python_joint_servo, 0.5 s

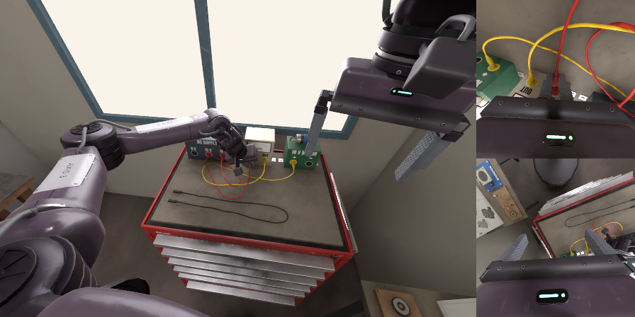R joints 160 13 -114 97 -80 66 165, 376 -32 407, 0 0 -100, 0 100 0, 110. L joints 79 50 -87 87 -54 -12 142, 635 219 49, 44 -20 -87, -27 90 -34, 11. Torso joints 844. Base. Camera 132 37 588, 66 31 -69, 42 -91 0
right.servo_j([2.789, 0.223, -1.989, 1.698, -1.403, 1.151, 2.877])
right.gripper.move(0.110)
left.servo_j([1.374, 0.869, -1.523, 1.512, -0.950, -0.214, 2.473])
left.gripper.move(0.011)
torso.move(0.844)
base.move(0.000, 0.000, 0.000)

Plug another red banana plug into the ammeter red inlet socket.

left.servo_j([1.369, 0.874, -1.519, 1.511, -0.942, -0.212, 2.474])
left.gripper.move(0.000)
